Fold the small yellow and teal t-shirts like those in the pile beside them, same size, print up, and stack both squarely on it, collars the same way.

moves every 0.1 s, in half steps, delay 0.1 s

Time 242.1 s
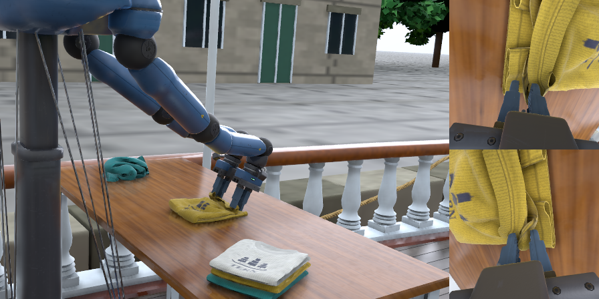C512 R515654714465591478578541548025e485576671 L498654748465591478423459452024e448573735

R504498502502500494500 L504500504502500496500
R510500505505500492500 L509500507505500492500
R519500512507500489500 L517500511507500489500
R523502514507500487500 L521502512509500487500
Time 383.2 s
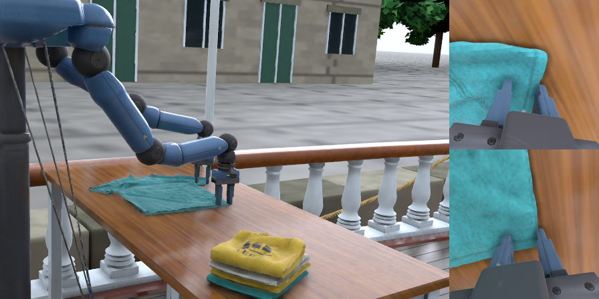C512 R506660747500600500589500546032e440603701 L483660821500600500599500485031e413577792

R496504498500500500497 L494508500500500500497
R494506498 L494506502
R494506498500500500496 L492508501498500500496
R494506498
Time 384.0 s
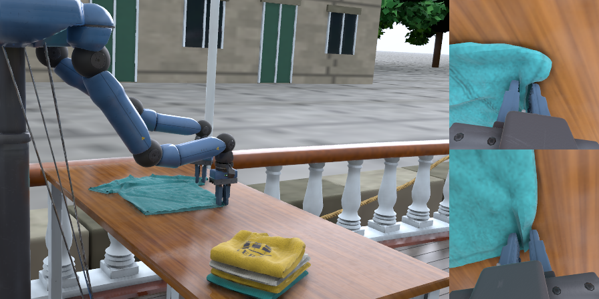C512 R504660746501600500589499546014e439605700 L481660821501600500599499485014e410581791

R494506496500500500493 L492508501500500500493
R492506495500500500493 L492508501500500502493
R494508498 L492508499
hold
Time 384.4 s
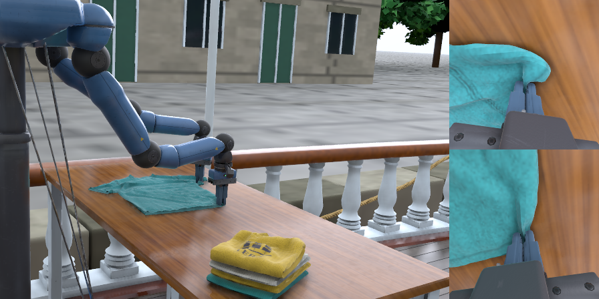C512 R503660745501600501589499546006e438605699 L480660821501600500599499485005e408584791

hold
R496506498
hold
hold
hold
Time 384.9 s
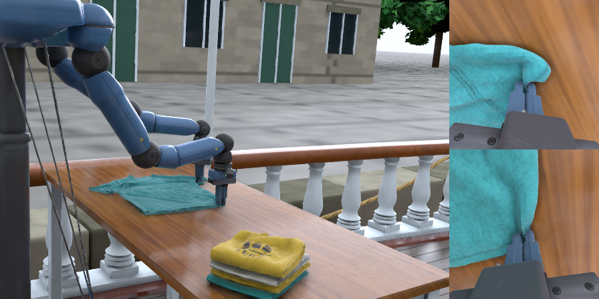C512 R503660745501600501589499546006e437606699 L480660821501600500599499486005e408584791

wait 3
L496504500500498500500
R496500498500500498500 L492490497502490496500
R494494498502500494500 L486474495505484492500
R494490498505500490500 L485464491505480490500
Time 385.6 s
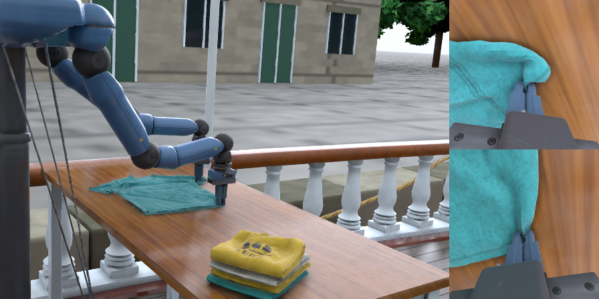C512 R502660745502600501589498546006e437606698 L479659821503600501600497490005e406587790

R492486495505500490500 L483460491505478490500
R492486495505500490500 L479462488505478490500
R492488495505500490500 L477464488505480490500
R492488495505500490500 L477468488505480490500
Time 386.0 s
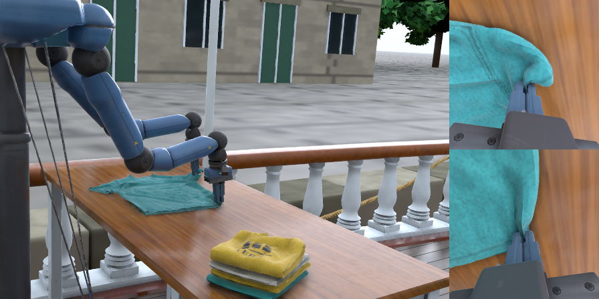C512 R501657744510599505588489546006e432609695 L475650819510599506599490506005e397597785

R490488495505500492500 L475470488505478490500
R490490495505500492500 L471472486505478492500
R488490495505500490500 L471474484505480492500
R489492493505500490500 L469478484507480491500
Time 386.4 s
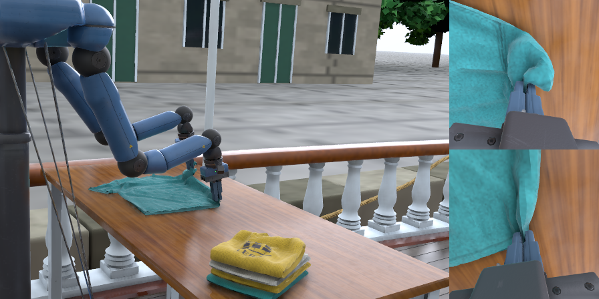C512 R499655743516598508587482545006e427612692 L469644816516598512596482522005e388604781

R489492493505500490500 L467484483507478491500
R489494493505500490500 L467486483505478490500
R488496495505500490500 L467488483505480490500
R488498495505500490500 L467494483505480490500
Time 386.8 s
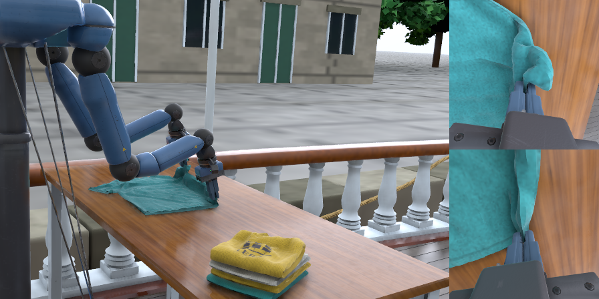C512 R496653742524596512585473545005e421615688 L462640812521596519589473536005e380610776

R489498493505500492500 L465498481505480490500
R489498493505500492500 L465500481505478490500
R487500493505500490500 L467504481505478490500
R489500493505500490500 L467508483505480492500
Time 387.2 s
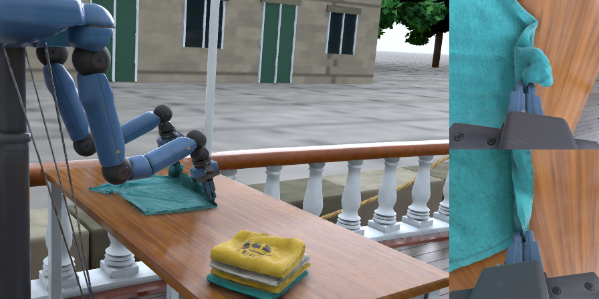C512 R494653741530594516584466544005e416617685 L455639808524593526580465549005e371614772

R489502493505500490500 L467512483505480492500
R488504495505500490500 L469516484505478490500
R488504495505500490500 L471518484507478491500
R491504493505500490500 L471520486507480491500
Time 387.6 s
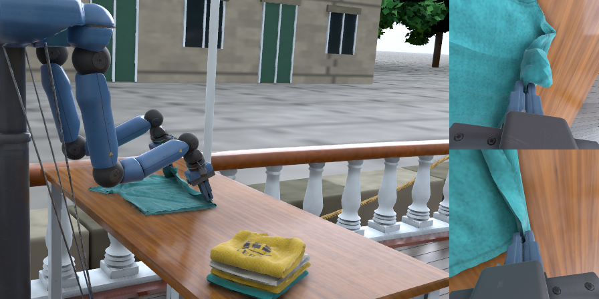C512 R491654739537591519581459542005e410618680 L447642805526590534569458559005e361617767

R491506493505500490500 L473522486505480490500
R490506495505500490500 L477526488505480490500
R492506497505500490500 L479528488505478490500
R494510496505500492500 L479530488505478490500
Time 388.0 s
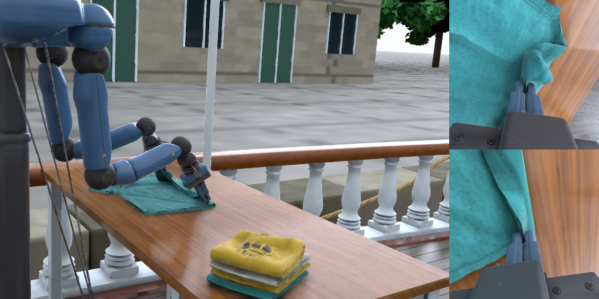C512 R489655738543587522577451541005e404619676 L442648802526587542555451567005e352619764

R494510496505500492500 L483532491505480490500
R494508498505500490500 L487534493505480490500
R496508498505498490500 L488530495505480490500
L492518495504488494500
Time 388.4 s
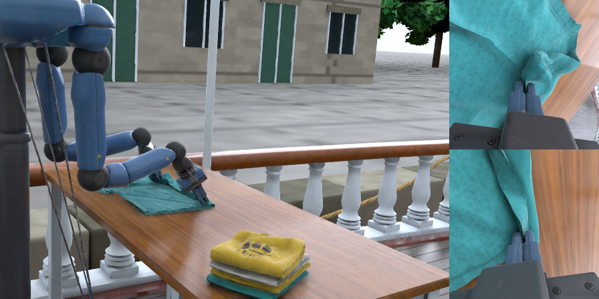C512 R488657737549583525574445539005e399620672 L438655800525583549540444573005e346620763

R498502500502500498500
L500500500
hold
hold
